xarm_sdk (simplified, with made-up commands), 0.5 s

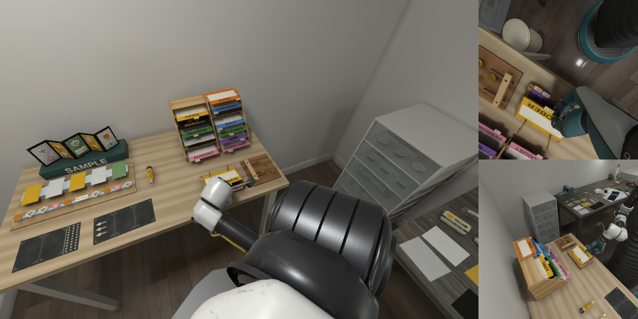R 348 -394 62, 69 -60 -41, -38 18 -91, 0, tips 15 39 124, 24 54 125, 7 52 126, -10 43 56, -22 42 51. Base. Head -55 48. Camera 35 -69 710, 39 -55 -74, -82 -58 0
arm.set_servo_cartesian([348.1, -394.1, 62.0, -114.1, -5.7, -128.4])
arm.set_gripper_position(0)
arm.move_thumb(14.5, 39.1, 124.2)
arm.move_index(23.6, 53.6, 124.9)
arm.move_middle(6.5, 52.2, 126.0)
arm.move_ring(-10.3, 42.6, 56.1)
arm.move_little(-21.9, 41.8, 50.7)
base.move(0.0, 0.0, 0.0)
head.move(-54.7, 47.9)

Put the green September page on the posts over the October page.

arm.set_servo_cartesian([320.4, -376.8, 85.1, -114.1, -5.8, -128.5])
arm.set_gripper_position(125)
arm.move_thumb(14.4, 32.3, 123.5)
arm.move_index(23.8, 61.1, 124.3)
arm.move_middle(6.8, 61.9, 125.1)
arm.move_ring(-10.3, 41.6, 60.1)
arm.move_little(-22.0, 40.6, 54.9)
base.move(0.1, 0.1, 0.0)
